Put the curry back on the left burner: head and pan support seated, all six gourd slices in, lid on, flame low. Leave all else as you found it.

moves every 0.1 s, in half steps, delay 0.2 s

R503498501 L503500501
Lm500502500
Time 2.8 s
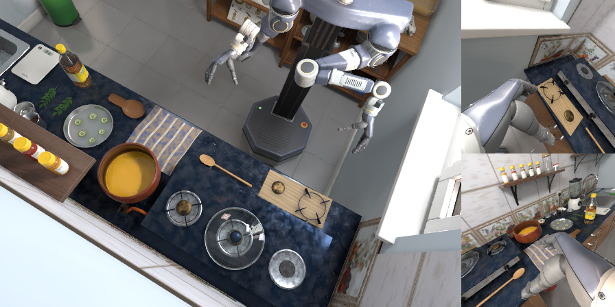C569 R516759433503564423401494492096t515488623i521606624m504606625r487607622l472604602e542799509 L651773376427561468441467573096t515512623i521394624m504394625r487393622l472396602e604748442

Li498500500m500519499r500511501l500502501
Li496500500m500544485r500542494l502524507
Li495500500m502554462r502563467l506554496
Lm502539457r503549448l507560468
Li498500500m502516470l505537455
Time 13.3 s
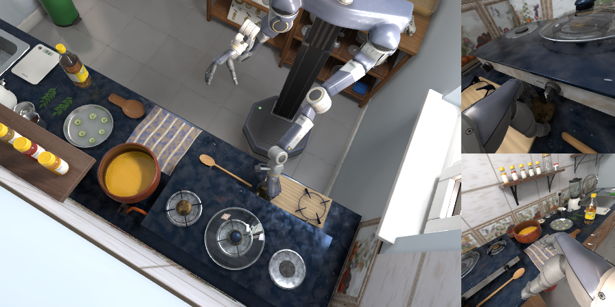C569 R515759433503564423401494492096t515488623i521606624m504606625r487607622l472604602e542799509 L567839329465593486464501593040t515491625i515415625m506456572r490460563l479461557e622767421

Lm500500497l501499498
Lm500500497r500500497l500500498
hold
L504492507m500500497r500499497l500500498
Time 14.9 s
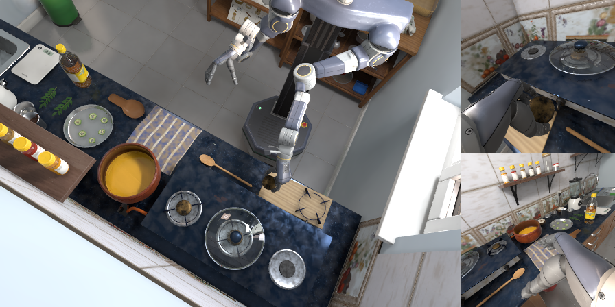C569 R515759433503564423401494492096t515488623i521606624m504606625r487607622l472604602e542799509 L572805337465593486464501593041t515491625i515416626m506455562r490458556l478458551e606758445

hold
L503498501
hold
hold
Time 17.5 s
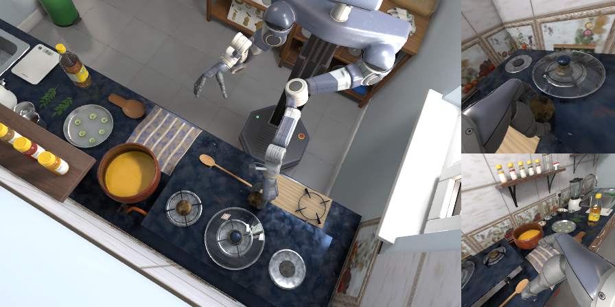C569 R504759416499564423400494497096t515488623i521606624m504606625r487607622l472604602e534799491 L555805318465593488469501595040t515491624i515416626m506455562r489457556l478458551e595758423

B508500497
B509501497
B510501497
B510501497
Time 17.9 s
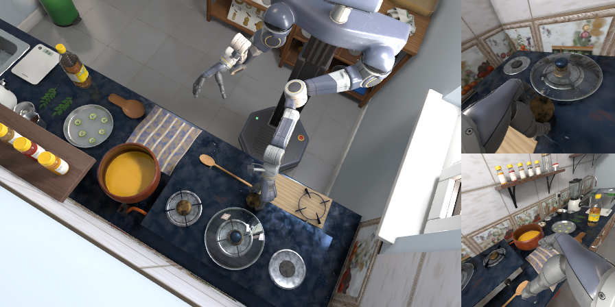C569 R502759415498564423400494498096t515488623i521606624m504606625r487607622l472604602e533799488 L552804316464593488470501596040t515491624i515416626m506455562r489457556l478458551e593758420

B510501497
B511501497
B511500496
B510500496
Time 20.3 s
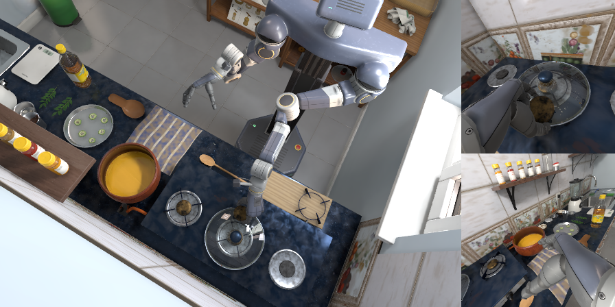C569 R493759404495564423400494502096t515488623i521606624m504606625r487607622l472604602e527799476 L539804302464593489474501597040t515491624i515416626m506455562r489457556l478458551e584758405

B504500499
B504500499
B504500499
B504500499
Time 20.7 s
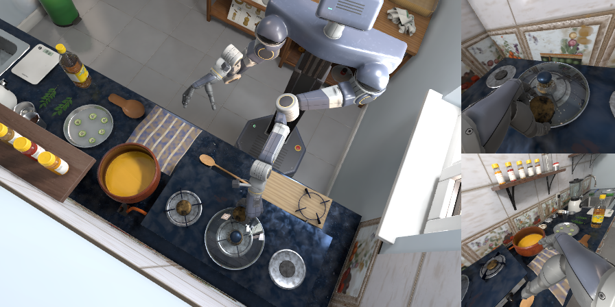C569 R492759402494564423400494502096t515488623i521606624m504606625r487607622l472604602e526799475 L538805301464593489475501597040t515491624i515416626m506455562r489457556l478458551e584758404

B505500499
B505501498
B505501498
Lt500484499 B505500498
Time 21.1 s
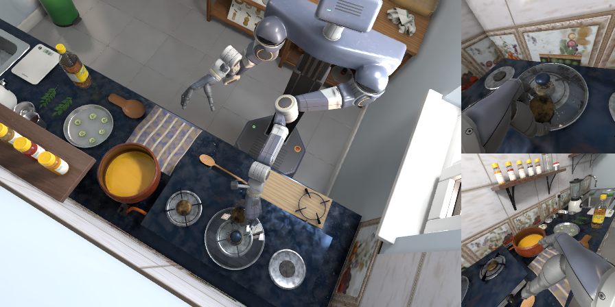C569 R491759401494564423400494503096t515488623i521606624m504606625r487607622l472604602e526799473 L537804300464593489475501597040t515491624i515416626m506455562r489457556l478458551e583758402

B505500498
B505500498
B505501499
B505501499
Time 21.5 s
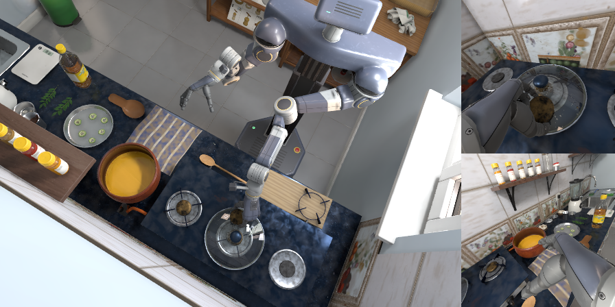C569 R490759400494564423400494503096t515488623i521606624m504606625r487607622l472604602e525799472 L535804298464593489475502597041t515491624i515416626m506455562r489457556l478458551e581758401

B505500498
B504500498
B504500499
B504500499
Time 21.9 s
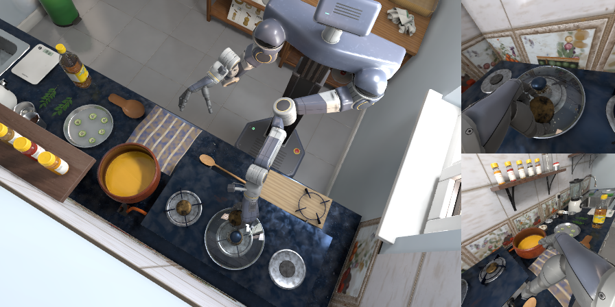C569 R489759399493564423400494504096t515488623i521606624m504606625r487607622l472604602e524799470 L533804297464593489476502597041t514491624i514417626m506455562r489457556l478458551e580758399

B503500499
B502500499
B502500500
hold
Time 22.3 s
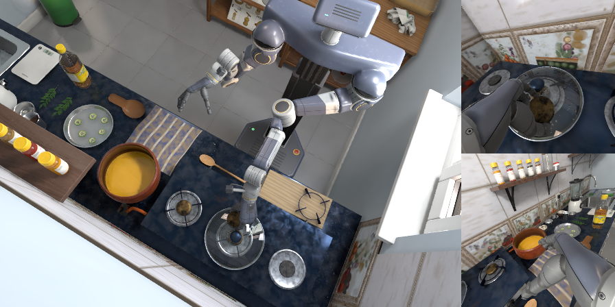C569 R488759398493564423400494504096t515488623i521606624m504606625r487607622l472604602e523799469 L532804295464593489476502597041t514492624i515417626m506455562r489457556l478458551e579758398

hold
hold
Lt502483499
hold
hold
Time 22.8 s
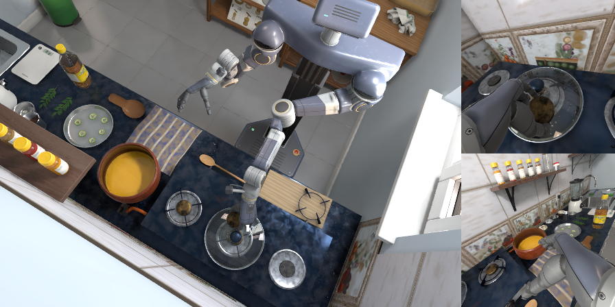C569 R488759398493564423400494504096t515488623i521606624m504606625r487607622l472604602e523799469 L532804295464593490476502597041t514492625i515417626m506455562r489457556l478458551e579758398

L516498491500500500500
L533498479500498500500
L552498466
L567498455501496502500
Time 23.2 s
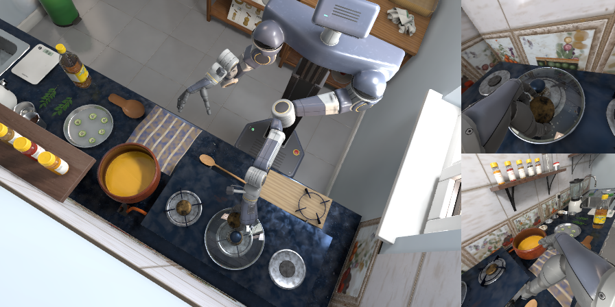C569 R488759398493564423400494504096t515488623i521606624m504606625r487607622l472604602e523799469 L536804292464593489475502597041t515492625i515417626m506455562r489457556l478458551e580758397

L576498448e502490468
L583496446500496500500
L581494446500494500500
L585498445t503481498i499513498
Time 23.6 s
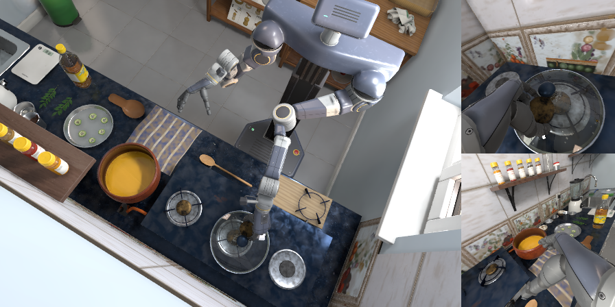C569 R488759397493564423400494504096t515488623i521606624m504606625r487607622l472604602e523799469 L551804282463592489474501597042t513494624i517420626m506455562r489457556l478458551e580757391

L599498436499492498500t503477499i498509498e514492451
L619498426499488496500
L638502413498484494500
L597506431501492502500t503481499i499511498
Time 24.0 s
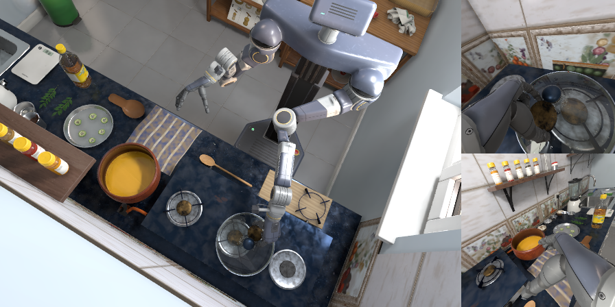C569 R487759399493564423400495504096t515488623i521606624m504606625r487607622l472604602e523799469 L568803270465593488471502596042t512494624i516420625m506455562r489457556l478458551e582755381

L579498447500492500500t500485499e523492448
L566492457499494498500e527490447
L552500452497494499500t499485499i502516498e537496438
L542514442
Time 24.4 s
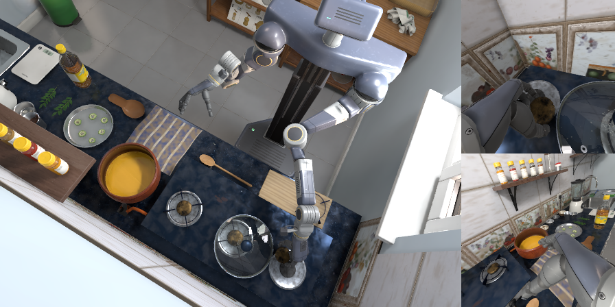C569 R489759396493564424400494504096t515488623i521606624m504606625r487607622l472604602e524799469 L585804258465593487467500594042t512493624i516418625m506455562r489457556l478458551e589754368

L521524447500496500500t499485499
L502524461
L496514482
hold
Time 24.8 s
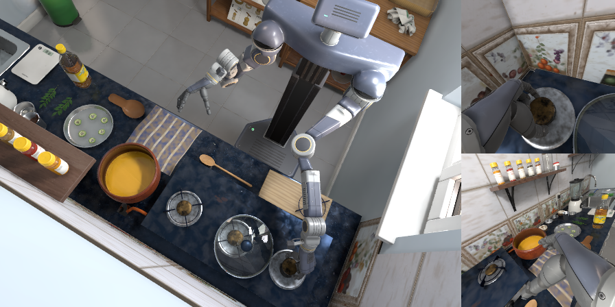C569 R488759397493564423400494504096t515488623i521606624m504606625r487607622l472604602e523799469 L588809246465593486465501594041t508493624i517419625m506455562r489457556l478458551e597755358

hold
hold
hold
hold
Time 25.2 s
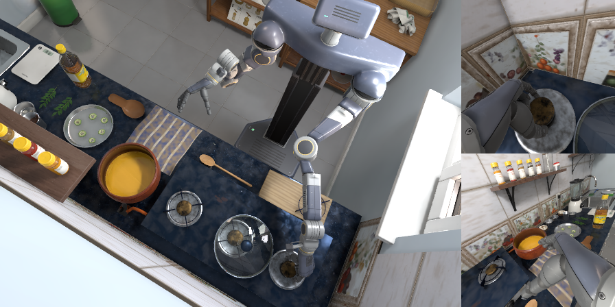C569 R488759398493564423400494504096t515488623i521606624m504606625r487607622l472604602e523799469 L588809247465593486465501593041t508493624i517419625m506455562r489457556l478458551e598755357

L502498499t501485499
L502498499
hold
hold
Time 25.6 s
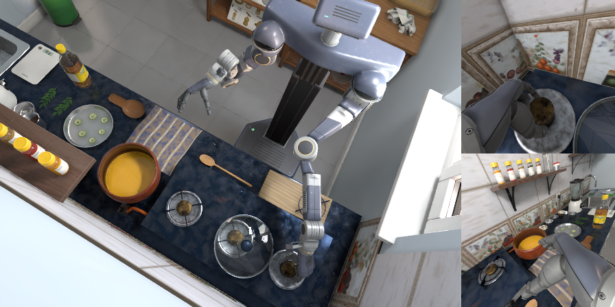C569 R488759397493564423400494504096t515488623i521606624m504606625r487607622l472604602e523799469 L588810246465593486465501594041t507493623i517419625m506455562r489457556l478458551e598755357

hold
L503506501
L503516501
L503518503
L501514504
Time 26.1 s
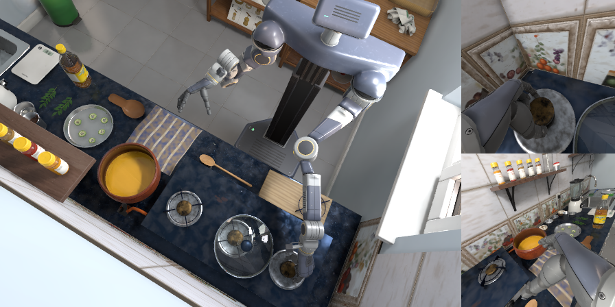C569 R488759397493564423400494504096t515488623i521606624m504606625r487607622l472604602e523799469 L588811246466593486465501593041t507493623i517419625m506455562r489457556l478458551e599756356

L501508504t501485499i501516498
hold
Lt501485500i501515499
hold
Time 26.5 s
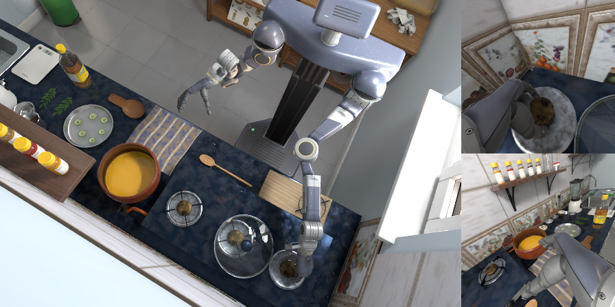C569 R488759398493564423400494504096t515488623i521606624m504606625r487607622l472604602e523799469 L588813246465593486464501593041t507493623i518419625m506455562r489457556l478458551e599757356

L503498501
Li500516498
hold
hold
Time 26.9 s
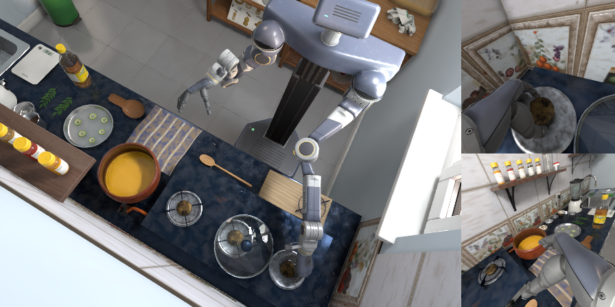C569 R488759397493564423400494504096t515488623i521606624m504606625r487607622l472604602e523799469 L588813246465593486465501594041t506493623i518419626m506455562r489457556l478458551e599757356

hold
L503500501t501490500i500510499
Lt500498500i500502500
Lt500501500i500499500
Lt500502500i500498500
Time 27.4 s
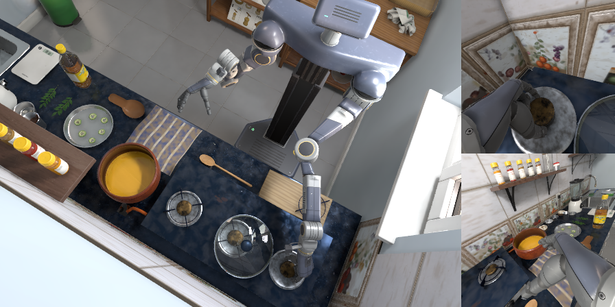C569 R488759397493564423400494504096t515488623i521606624m504606625r487607622l472604602e523799469 L588813246465593486464501593043t506494623i518418626m506455562r489457556l478458551e599757356

Lt500504500i501497500
L501500504t501506500i500493500m500500501r500500501l500500501
Lt505506501i499492500m500501506r500502503
Lt508505501i498495500r500501503l501503503
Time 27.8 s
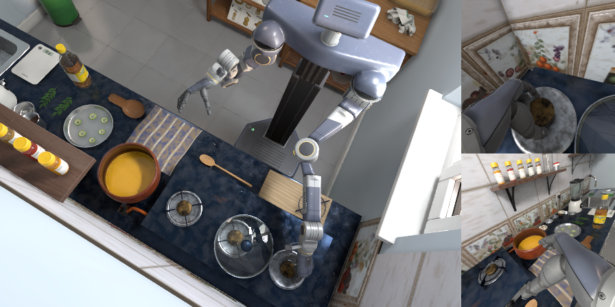C569 R488759397493564423400494504096t515488623i521606624m504606625r487607622l472604602e523799469 L588813246465593486465501594050t507499624i518412626m506455563r490457557l478458552e599757356

L503494501t508502501i498498500m500500506r500502506l501501503
L503478501t504497500m500500506l501502504
L501458504t501495500m500500505r500500504l501501505
L501444504i499500500r500500502
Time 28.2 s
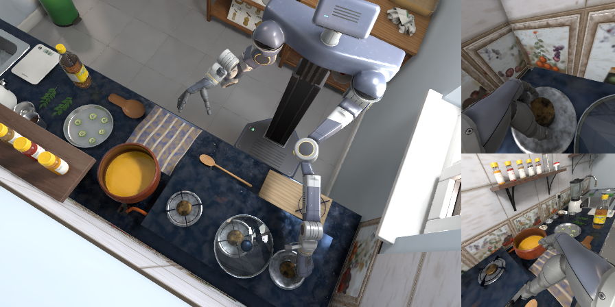C569 R488759397493564423400494504096t515488623i521606624m504606625r487607622l472604602e523799469 L588811246465593486465501593054t515502625i516409626m506456571r490460562l478460555e599756356

L503444503r500500502
L503466501m500500501
Lr500500501
hold
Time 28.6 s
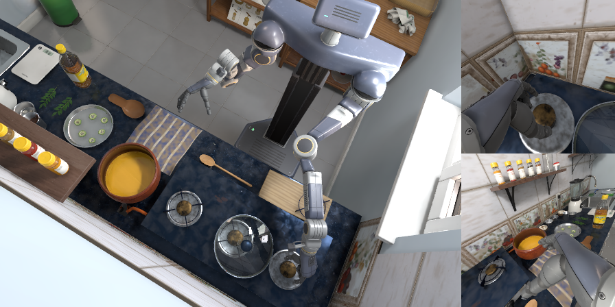C569 R488759398493564423400494504096t515488623i521606624m504606625r487607622l472604602e523799469 L588801246465593486464501593050t515498625i515409626m506456574r490460565l479461559e597752357

hold
L483486514499504504500t500496500i500502500
L460472526501506508500e480482515
L443464533504508511500t500496500e476474523
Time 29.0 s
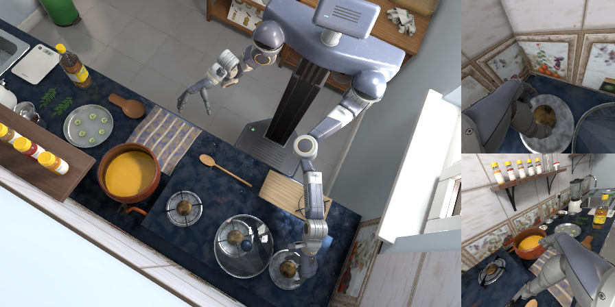C569 R488759397493564423400494504096t515488623i521606624m504606625r487607622l472604602e523799469 L587800247464592486466501594049t515497625i515409626m506456574r490459566l479461559e596752358

L435462538504508513500i500502500e476476523
L429466540504510513500e478482522
L427472541502510514500i500502500e477482526
L427482541502510514500t500497500i500501500
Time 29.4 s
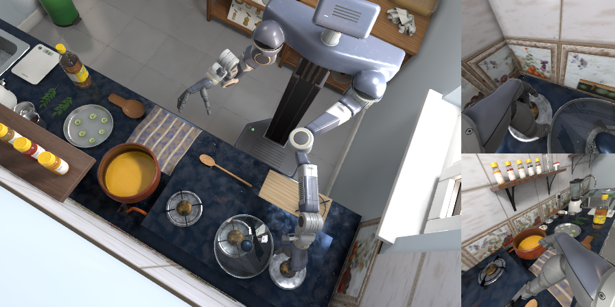C569 R488759397493564423400494504096t515488623i521606624m504606625r487607622l472604602e524799469 L572792255455589491472495596044t515493625i515412626m506456574r490459566l479461559e590747363

L425488541502510514500t501484499i501514499m500500498r500500499l500499499
L428496542504510513500t500498500i500500499m500501500r500500501l500499500
L433502539504508513500t500505500i500497500m500500501
L447504530503506510500i499494500m500500501
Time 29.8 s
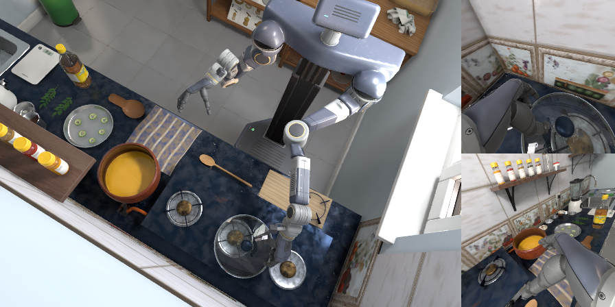C569 R488759397493564423400494504096t515488623i521606624m504606625r487607622l472604602e524799469 L552790265445583498481490598034t515486624i516417625m506457574r490460566l478461559e586745370

L463504522502506506500e495494510
L481502513e497492505
Le501500497
hold
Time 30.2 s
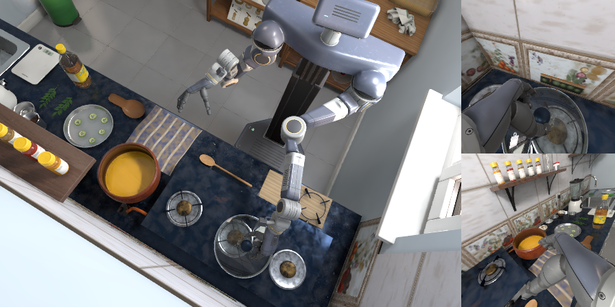C569 R488759397493564423400494504096t515488623i521606624m504606625r487607622l472604602e523799469 L545791269442581500484488598043t515493624i515414625m506456574r490459566l478460559e584745372

hold
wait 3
L505498503
hold
hold
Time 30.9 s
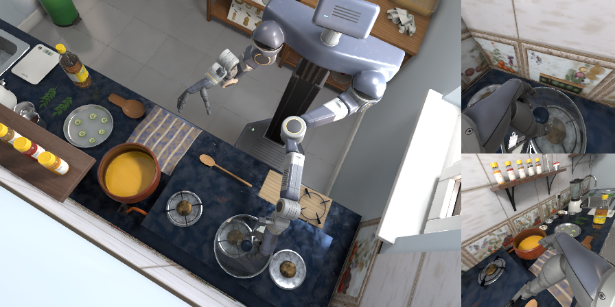C569 R488759397493564423400494504096t515488623i521606624m504606625r487607622l472604602e523799469 L545791269442581500484488598043t515493624i515414625m506456574r490459566l478460559e584745372

hold
L501516502498500494500
L497534503496500489500
L497540503496500489500
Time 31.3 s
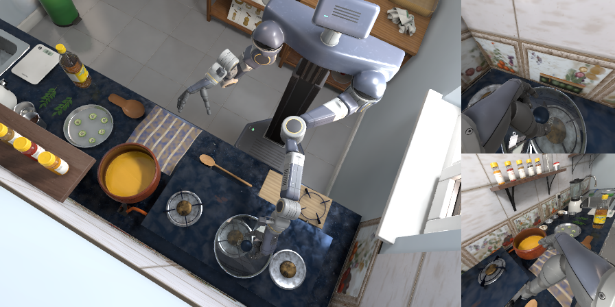C569 R488759397493564423400494504096t515488623i521606624m504606625r487607622l472604602e523799469 L545793269444583500484489598043t515493624i515414625m506456574r490459566l478460559e584746372

L499538503497500490500
L503536501
L503532501
L503518501
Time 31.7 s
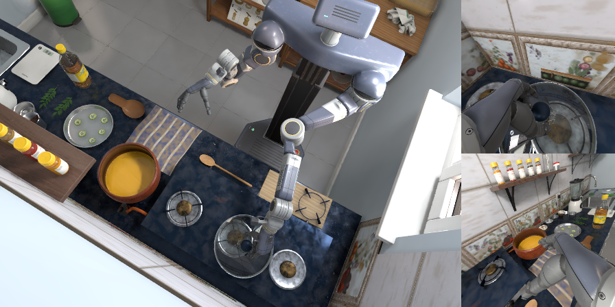C569 R488759397493564423400494504096t515488623i521606624m504606625r487607622l472604602e523799469 L544802269449586498483492598043t515493624i515414625m506456574r490459566l478460559e585751373

hold
hold
Lt500495500i500504500
L504500501t500487500i500511500
Li500512500
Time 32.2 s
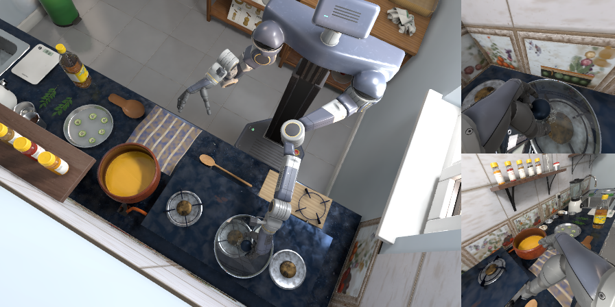C569 R488759398493564423400494504096t515488623i521606624m504606625r487607622l472604602e523799469 L544803269449586498483492598040t515492624i515417625m506456574r490459566l478460559e586752372

Lt499489500i500512500
Lt499491500i500506500
Lt500496499i501508499r500500499
Lt501477494i503524493m500500497r500500497l500500498
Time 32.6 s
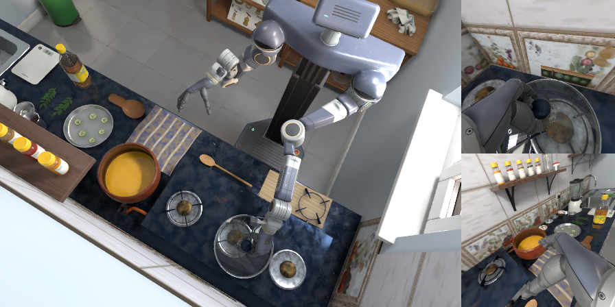C569 R488759397493564423400494504096t515488623i521606624m504606625r487607622l472604602e523799469 L544803269449586498483492598027t515483625i515427626m506457574r490459566l478460559e586752372

Lt503461486i506538484
L501498504t503466489i505533487m500500497r500500497l501500497
L500486506499500498500t502475494i504525492m500500497r500500497l501499498
L492474509496500495500t501480496i502521494m500500497l501499498
L478470518494500494500t502477494i502525492m500500497r500500497l500499498
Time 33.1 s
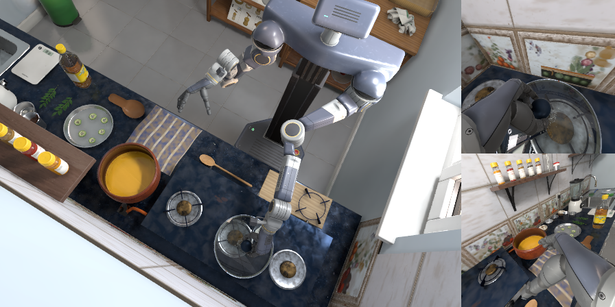C569 R488759397493564423400494504096t515488623i521606624m504606625r487607622l472604602e523799469 L544803270450587498483492598023t515481624i516428625m506456570r490460562l479460556e585753373

L466478532494500494500t504474493i503527491m500500497l500500498e488496527
L462486540492500494500t505471492i505529490m500500497r500499497l500500498e486502530
L465494535492500494500t505468490i505532488m500500497r500499497l500499498e492510521
L480510521496500495500t504465488i504535486m500500497l500499498e501512508
